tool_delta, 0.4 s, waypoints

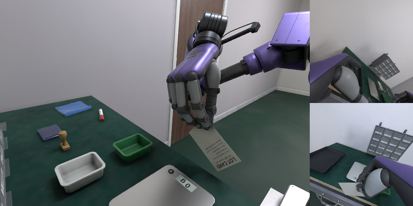R 156 225 446, 20 94 -27, -78 -1 -62, 0, tips 27 70 216, 36 92 219, 7 92 218, -22 88 213, -49 92 191. L 479 207 131, -81 11 58, 57 -11 82, 168, tips 26 18 216, 37 -182 218, 7 -183 219, -22 -184 213, -49 -181 180. Camera 389, 1 36 93, 100 -2 0

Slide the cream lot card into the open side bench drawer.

R476506568497500494501t501506498i500495498m500497499r500501500l500501500 L500500500
